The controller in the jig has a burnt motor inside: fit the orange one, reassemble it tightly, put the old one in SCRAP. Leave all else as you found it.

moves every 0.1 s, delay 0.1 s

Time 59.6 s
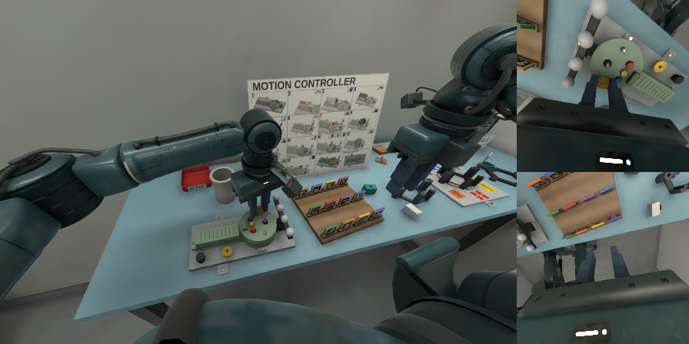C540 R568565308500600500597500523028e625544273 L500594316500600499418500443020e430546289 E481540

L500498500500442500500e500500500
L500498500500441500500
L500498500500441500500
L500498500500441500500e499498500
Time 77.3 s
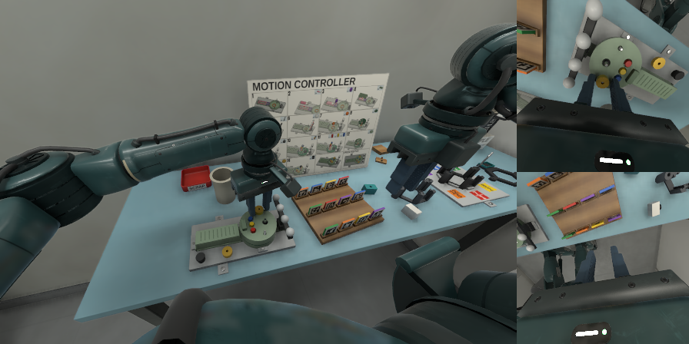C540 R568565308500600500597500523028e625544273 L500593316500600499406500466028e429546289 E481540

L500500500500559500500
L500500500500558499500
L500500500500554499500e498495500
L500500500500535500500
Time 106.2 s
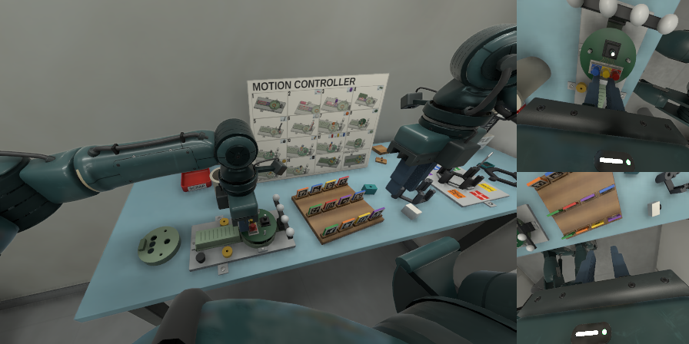C540 R568565308501600500597500523028e625544273 L491592306500600500522500402013e418544286 E481540

R478505500 L499475500e499483499
R463509500 L497473499e500485499
R452510500 L494471497
R445512499 L488472495e488484494
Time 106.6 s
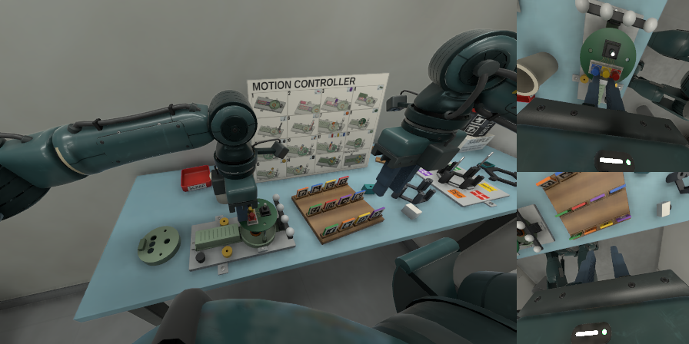C540 R559567308501600500597499523028e623540280 L490582306500600500521500402013e418537286 E481540

R443513499 L481475492e480476489
R443513499 L473483489e474481486
R443513499 L467492486e469494484
R442513500 L462498484e464502481
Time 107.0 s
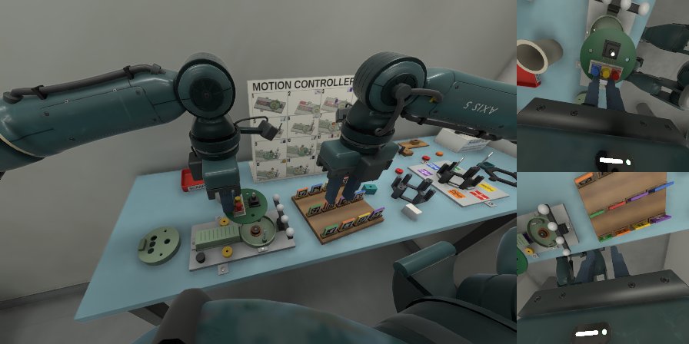C540 R536573308501600499597499523028e609532300 L483572303500600500522500402013e411530282 E481540

R443513500 L459498483e462503477
R444514499 L458498482e462503474
R447515500501501501500 L457498482e463501470
R453519500 L457497482e463493464
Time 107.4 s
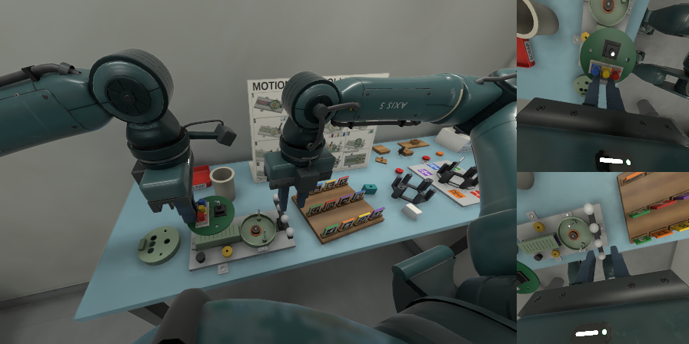C540 R513578307501600499597499523028e587527316 L466571296500600500522500402013e395531273 E481540

R462523500 L457497482e465494461
R477521500 L458497482e468501461
R491516501 L458498482e471505460
R498510501 L460497483
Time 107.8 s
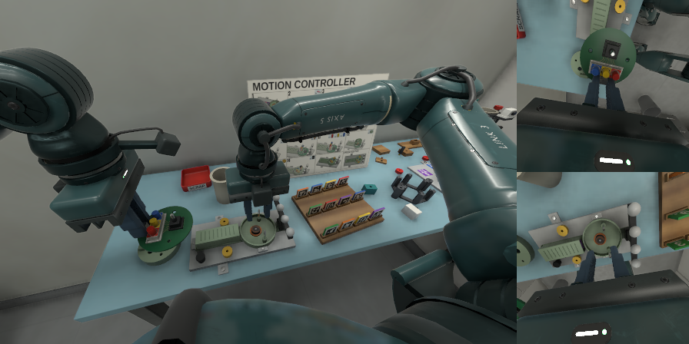C540 R498587307501600500598499522028e571528323 L448570288500600500522500402013e381530257 E481540

R500505500 L464497484
R500502500 L473499489
L483499493
L492499497
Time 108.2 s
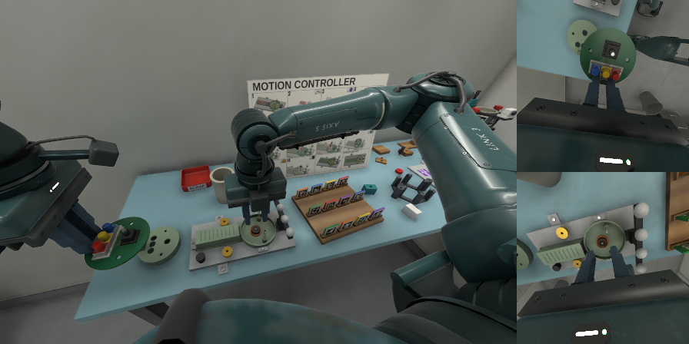C540 R497589307500600500598500522028e570529324 L433569282500600500522500402013e372532242 E481540

L496499498
hold
hold
hold
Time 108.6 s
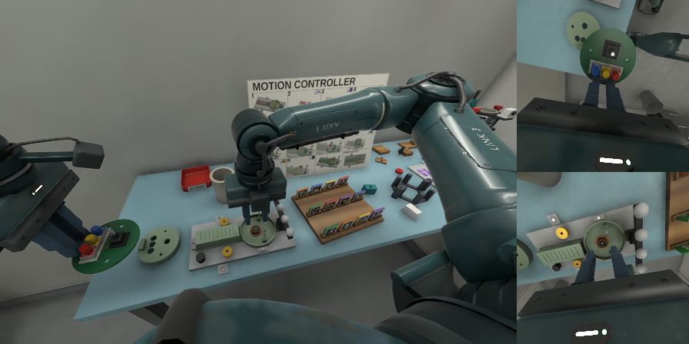C540 R497589307500600500598500522028e570529324 L431569281500600500522500402013e371533240 E481540

R500509501
R499517501
R499522501
R500520500
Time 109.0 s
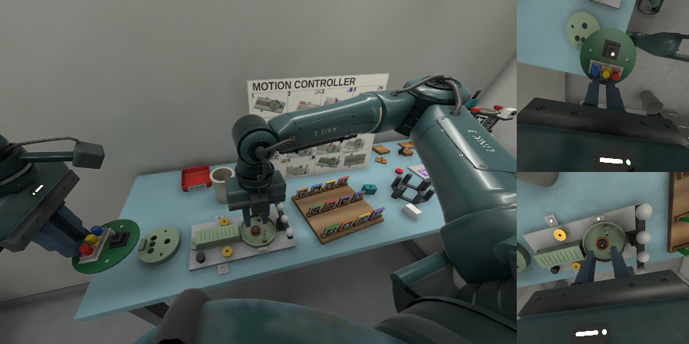C540 R497593307500600500598500522028e570531324 L431569281500600500522500402013e371533240 E481540

R500516500
R500511500 L500500500
R500507500
hold
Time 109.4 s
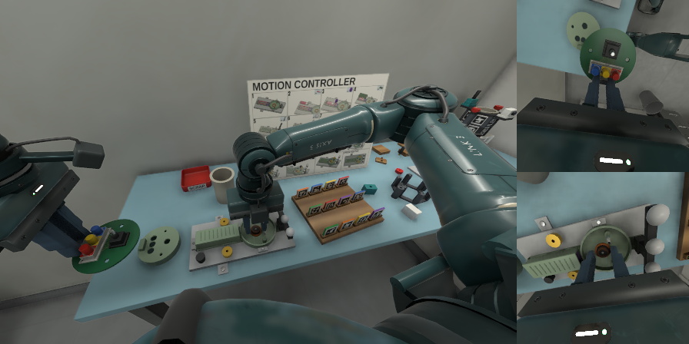C540 R497600307500600500598500522028e569535325 L431569281500600500522500402013e371533240 E481540

R500501500
hold
hold
R500500500500499500484
hold
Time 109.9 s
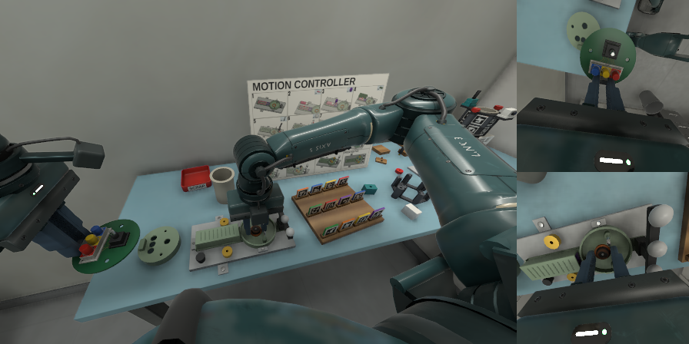C540 R497601307500600500598500522028e569536325 L431569281500600500522500402013e371533240 E481540

hold
hold
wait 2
R500491500500500500504
R500481500e502487498
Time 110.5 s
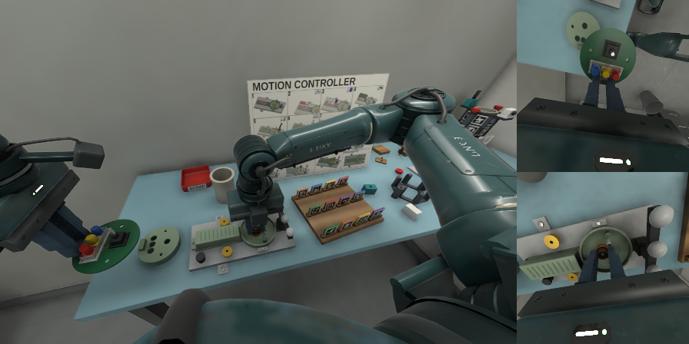C540 R497601307500600500597500523020e569536325 L431569281500600500522500402013e371533240 E481540

R500473500
R500470500
R500469501
R499469501 L500500500
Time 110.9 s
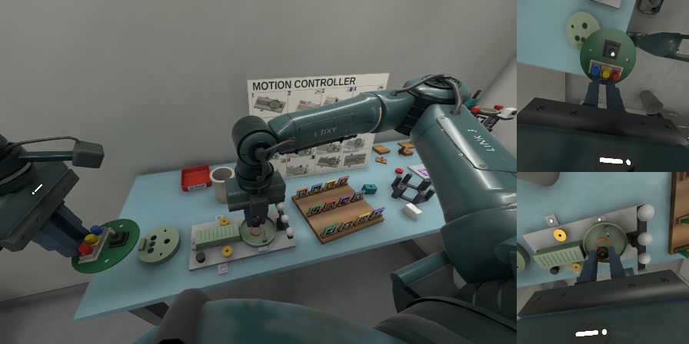C540 R497591307500600500597500523020e570530324 L431569281500600500522500402013e371533240 E481540

R498468501
R494468503
R484471508500501501500
R473476514501501501500e476485501
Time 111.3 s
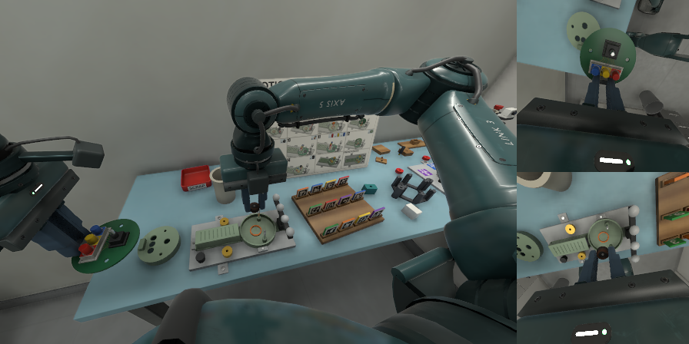C540 R496577308500600500597500523020e570524322 L431569281500600500522500402013e371533240 E481540

R463484520e465487502
R456492524502500500500
R453498529
R453500533502500501500
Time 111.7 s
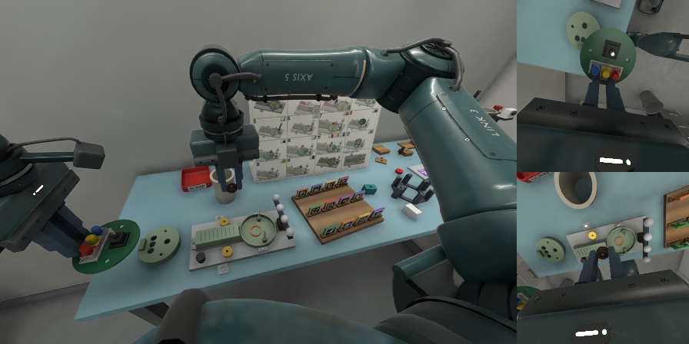C540 R482570315500600501598500522020e557519323 L431569281500600500522500402013e371533240 E481540

R457500538502500501500
R461501541503500501500
R466501546
R470502548503500501500
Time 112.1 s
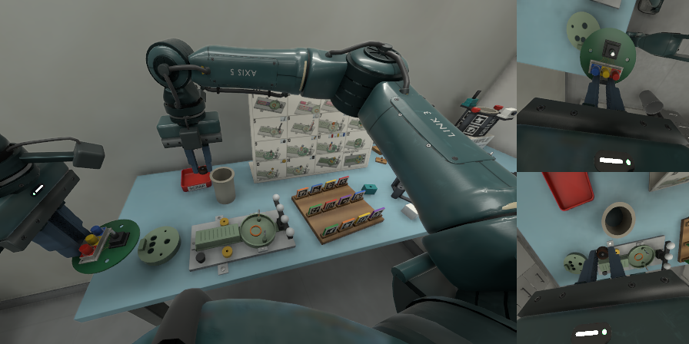C540 R463570330499600503598500522020e539521323 L431569281500600500522500402013e371533240 E481540

R473505548
R475511546
R481521537502500500500
R487530527
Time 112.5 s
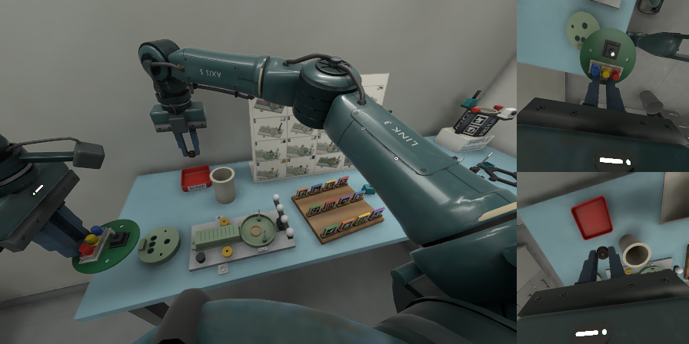C540 R451571349499600504598500522020e522525319 L431569281500600500522500402013e371533240 E481540

R493535514502500500500
R498534506
R500528501
R501519500
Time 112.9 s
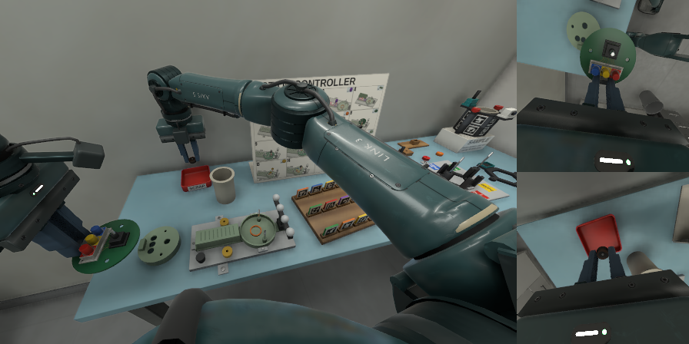C540 R448584356499600506598500522020e515533317 L431569281500600500522500402013e371533240 E481540

R500510500
R500505500
R500502500
R500501500
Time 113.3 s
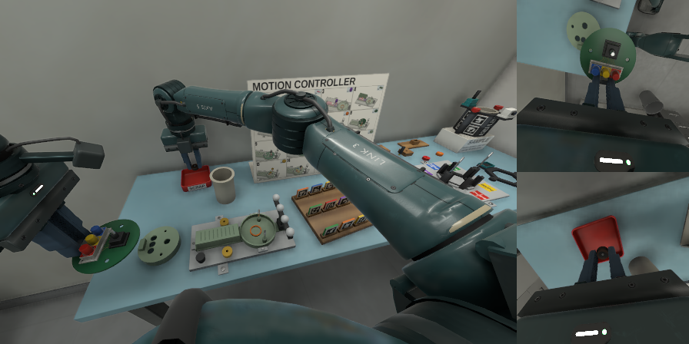C540 R448590356498600506598500522020e515536318 L431569281500600500522500402013e371533240 E481540

hold
hold
hold
R500509498
R501519497
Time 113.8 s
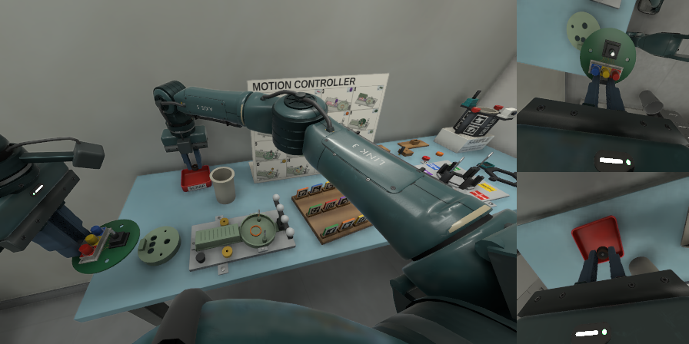C540 R448590356498600506598500522020e515536318 L431569281500600500522500402013e371533240 E481540

R501526498
R501527499
R500521499
R500514500
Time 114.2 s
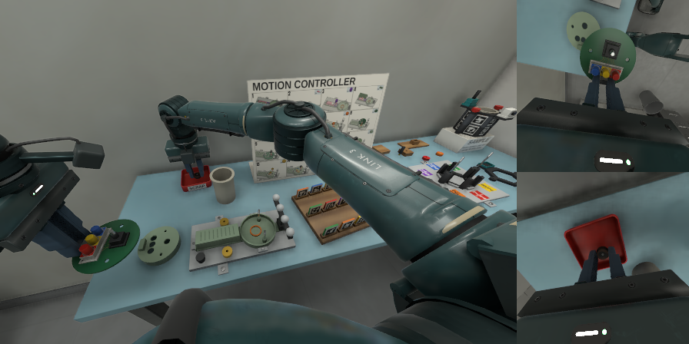C540 R448599356499600506598500522020e516540319 L431569281500600500522500402013e371533240 E481540

R500507500
R500505500
hold
hold
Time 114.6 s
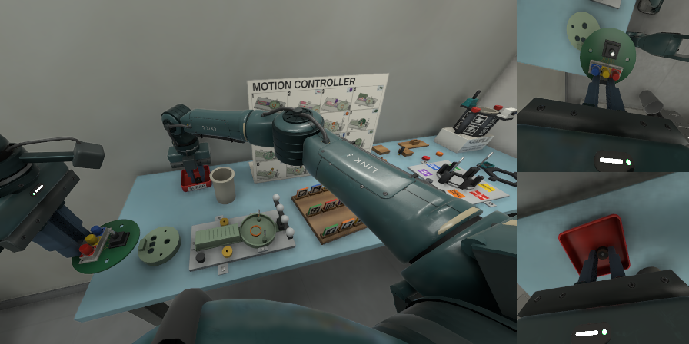C540 R448603356498600507598500522020e516542319 L431569281500600500522500402013e371533240 E481540

hold
R500503500500500500510
R500503500500500500508
hold
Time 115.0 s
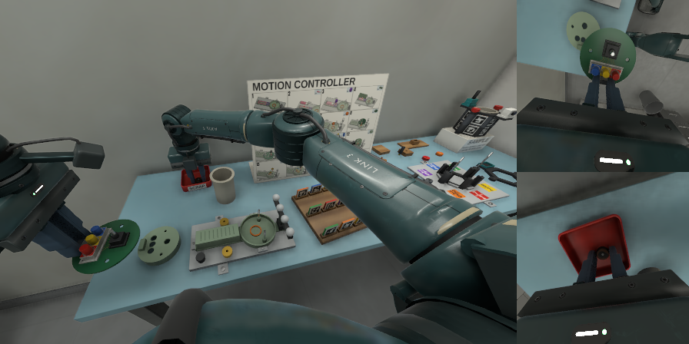C540 R448604356498600507598500522028e516542319 L431569281500600500522500402013e371533240 E481540

hold
hold
hold
R500489500500500500505
R500476500
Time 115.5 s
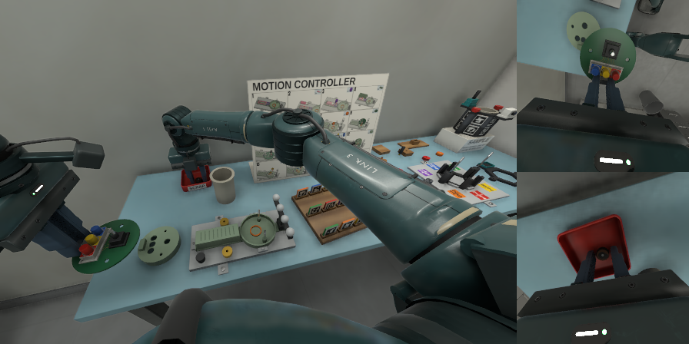C540 R448604356498600507598500522029e516543319 L431569281500600500522500402013e371533240 E481540

R500463500
R500456500
R500452500
R501451499
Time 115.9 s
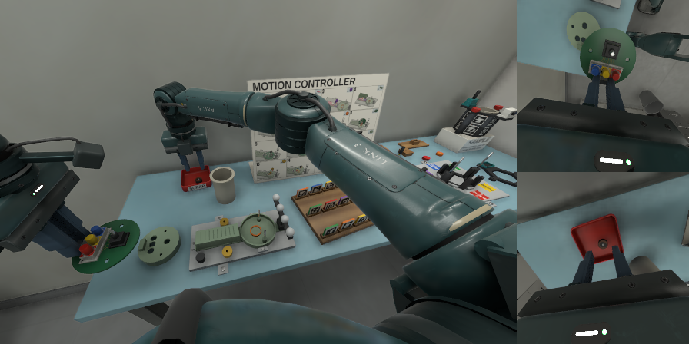C540 R448588356498600507598500522033e517536319 L431569281500600500522500402013e371533240 E481540

R509454499500501500500
R520458498500502500500
R536470498499504500500
R548483496499506500500e554483514
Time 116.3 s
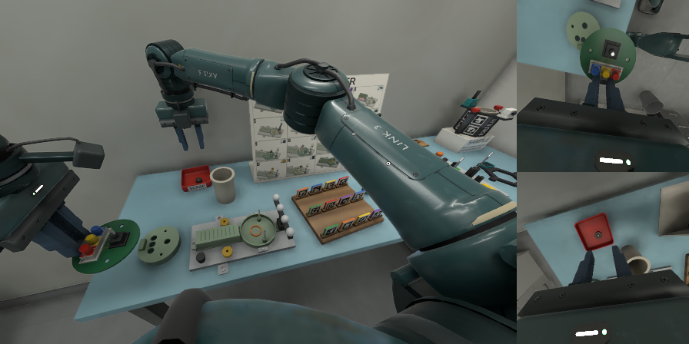C540 R453570355498600507598500520033e520526319 L431569281500600500522500402013e371533240 E481540

R555493496499507500500e561489513
R556498495499507500500
R557501495499507499500
R558501495499506499500
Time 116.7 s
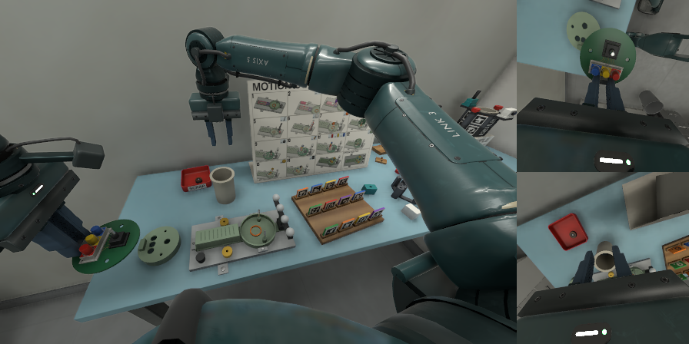C540 R476566353499600506599501511033e544521324 L431569281500600500522500402013e371533240 E481540

R560501495498506500500
R559501495498507500500
R559501495499507499500
R558501495499507499500
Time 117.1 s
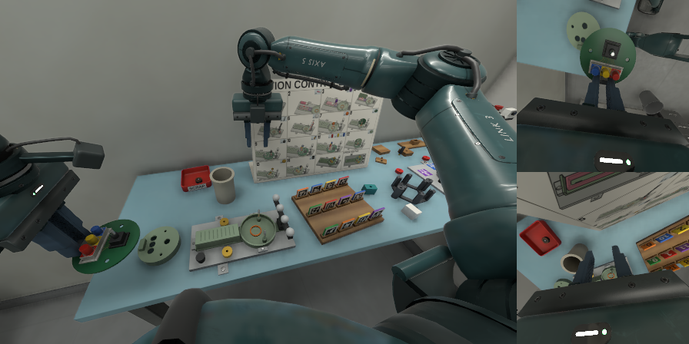C540 R500567351499600505600501501033e568522322 L431569281500600500522500402013e371533240 E481540

R559501495499507500500e550505481
R559501495499507500500e549505477
R558500494499507500500
R558500494499507499500
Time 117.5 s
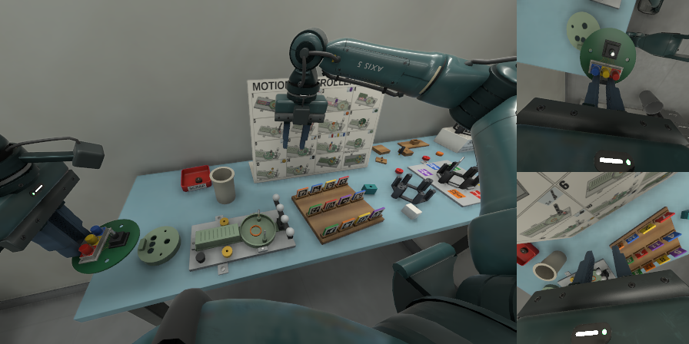C540 R525567349500600505600501491033e589525315 L431569281500600500522500402013e371533240 E481540

R559500495499507499500
R559500495499506500500
R558500495499506500500
R558500495499507500500
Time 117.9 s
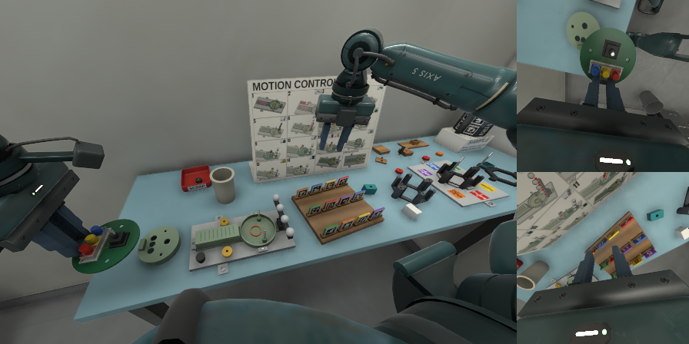C540 R549567347500600504598501482033e606530303 L431569281500600500522500402013e371533240 E481540

R557500495499507500500
R559500495499507499500
R558500495499507499500
R557500495499507500500
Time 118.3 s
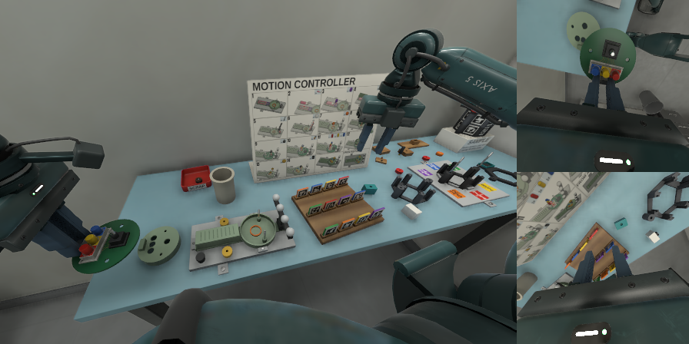C540 R573567345500600503596500472033e617536290 L431569281500600500522500402013e371533240 E481540

R558500495499507500500
R559501495499507500500
R558500495499506499500
R557500494499506499500
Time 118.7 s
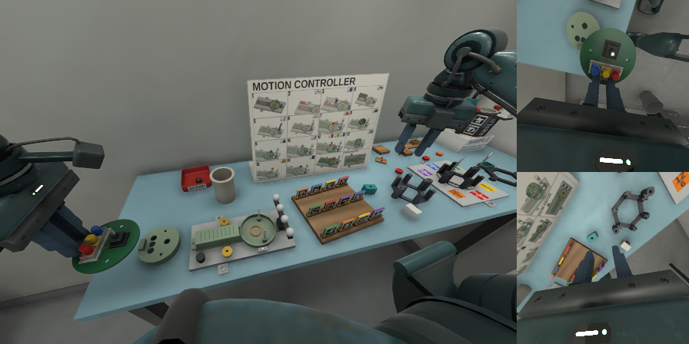C540 R598567343499600501593501463033e623541279 L431569281500600500522500402013e371533240 E481540

R557500495499507500500
R557500495500507500500
R555500495500506499500
R550500495499506499500
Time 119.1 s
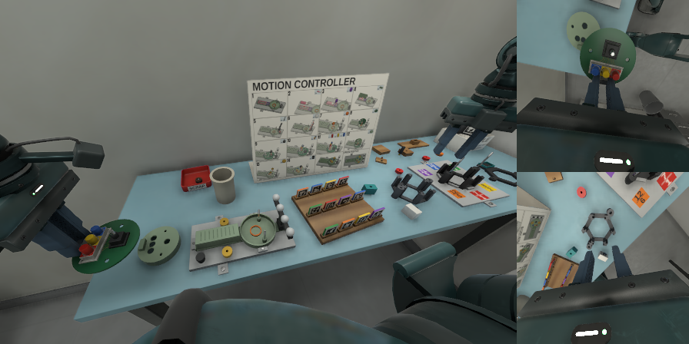C540 R622567341499600501589501454033e625544273 L431569281500600500522500402013e371533240 E481540

R537500497499505500500
R523500499
R511499501
R505499501
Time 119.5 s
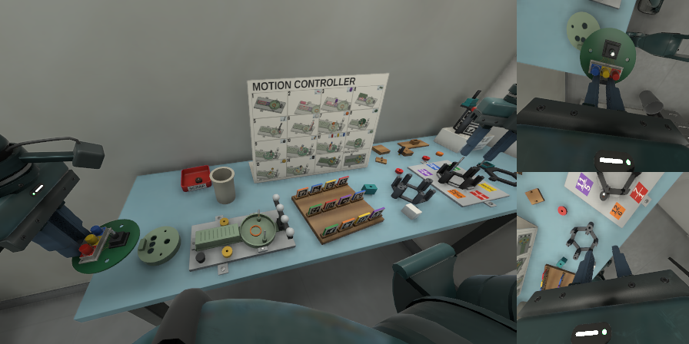C540 R635567340499600500586501449033e625544272 L431569281500600500522500402013e371533240 E481540

R502500501500501499500
hold
R500500500
hold
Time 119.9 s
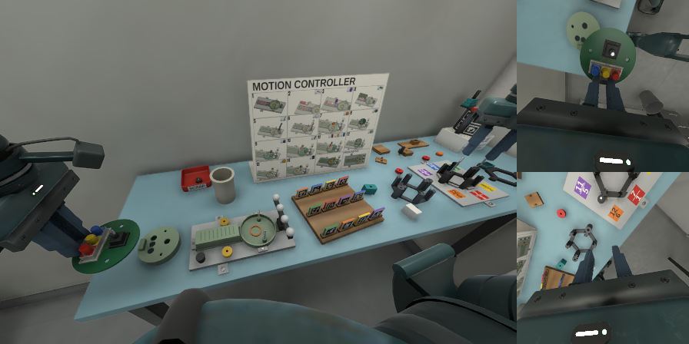C540 R636567340500600500586500449033e625543273 L431569281500600500522500402013e371533240 E481540

hold
B500499500
B499496501
B498492503
B497488504
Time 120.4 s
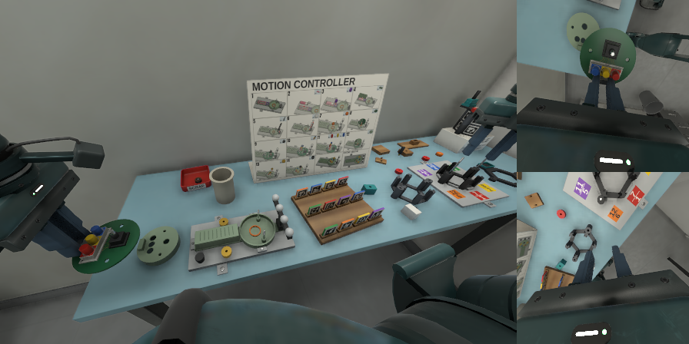C540 R636566340500600500586500449033e625543272 L431569281500600500522500402013e370533240 E481540

B497483505
B496479507
B495476508
B494473509
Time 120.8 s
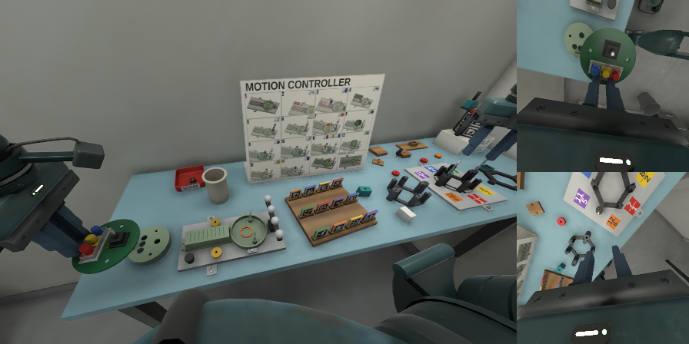C540 R636567340500600500586500449033e624543272 L431569281500600500522500402013e369533240 E481540

B494470510
B494467511
B493465512
B493462512
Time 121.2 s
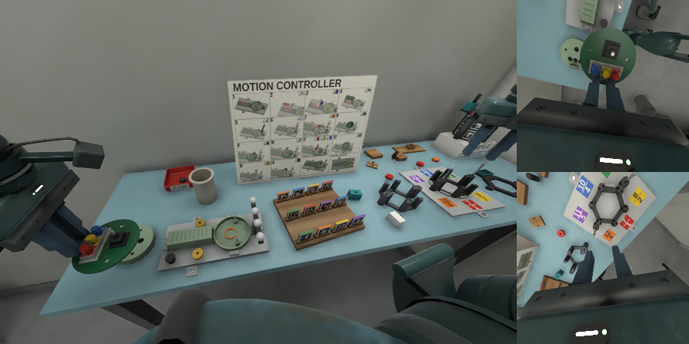C540 R636567340500600500586500449033e624543272 L431569281500600500522500402013e369533240 E481540

B492461513
B492460513
B492460513
B492460513
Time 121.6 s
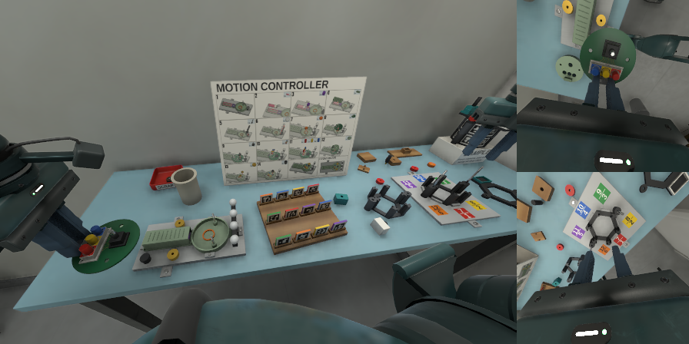C540 R636567340500600500586500449033e623543272 L431569281500600500522500402013e369533240 E481540

B492461513
B493462513
B493463512
B493464512
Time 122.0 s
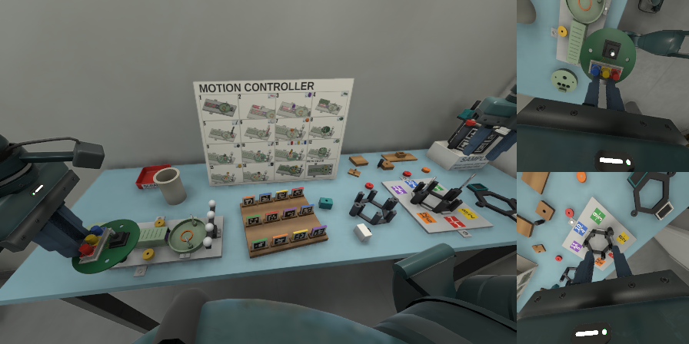C540 R636567340500600500586500449033e624543272 L431569281500600500522500402013e369533240 E481540

B493467511
B494470510
B495473509
B495476508
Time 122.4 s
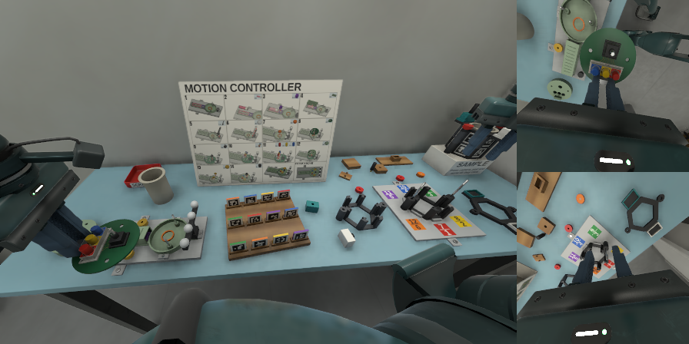C540 R636567340500600500586500449033e624543272 L431569281500600500522500402013e369533240 E481540

B496480506
B497485505
B498489504
B498492503
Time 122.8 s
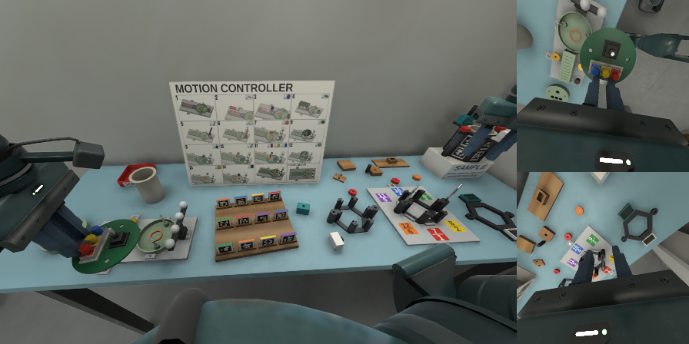C540 R636567340500600500586500449033e625543272 L431569281500600500522500402013e370533240 E481540

hold
hold
hold
hold
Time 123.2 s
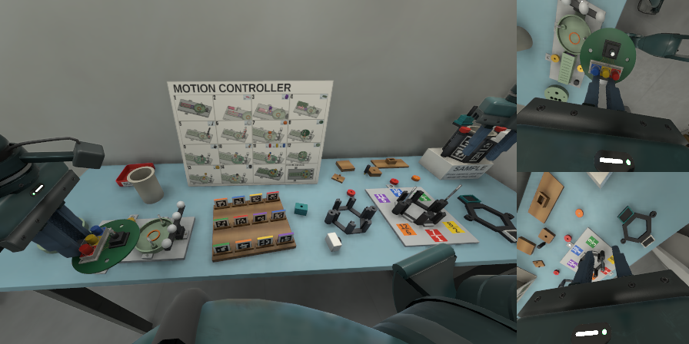C540 R636567340500600500586500449033e625543273 L431569281500600500522500402013e371533240 E481540

hold
R499504505500503500500
R498508511500507500500
R497513519500512500500
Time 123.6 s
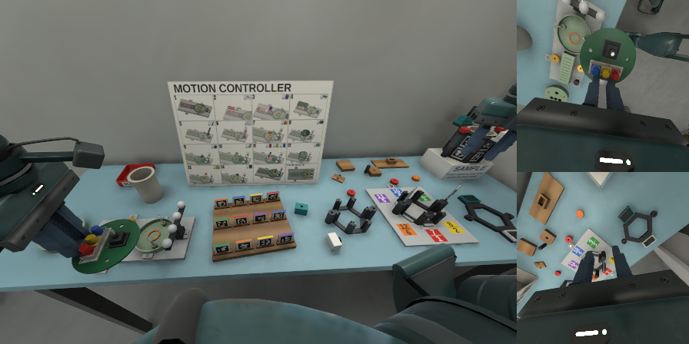C540 R636568341500600500584500446033e625543273 L431569281500600500522500402013e371533240 E481540

R497517524500515500500
R496519528500517499500
R496521529500518499500
R496523528501518499500
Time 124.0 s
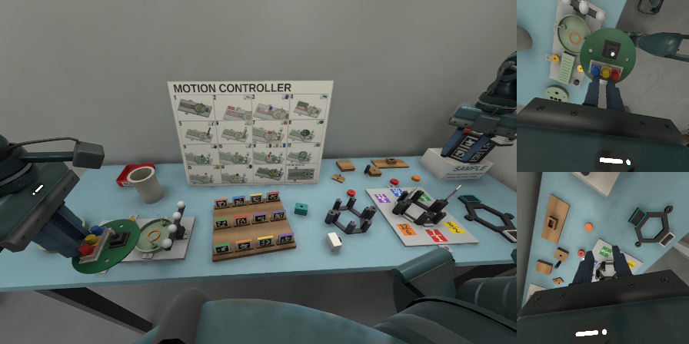C540 R634575352500600499571499429033e623541279 L431569281500600500522500402013e371533240 E481540

R496526525501516500500
R497531517501511500500
R499533510501506500500
R500526504
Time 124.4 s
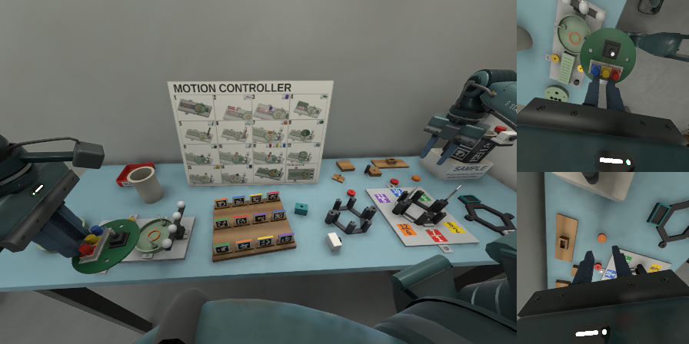C540 R633587360500600500555500416033e619541287 L431569281500600500522500402013e371533240 E481540

R500515501500501500500
R500507500
R500504500
hold
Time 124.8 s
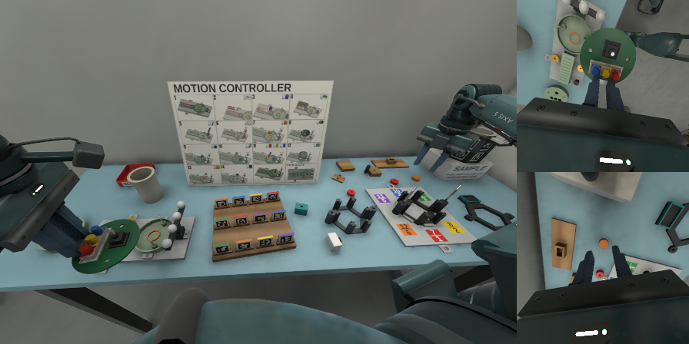C540 R633593361500600500553500416033e619542287 L431569281500600500522500402013e371533240 E481540

hold
hold
R500507499
R500515498
R500521498
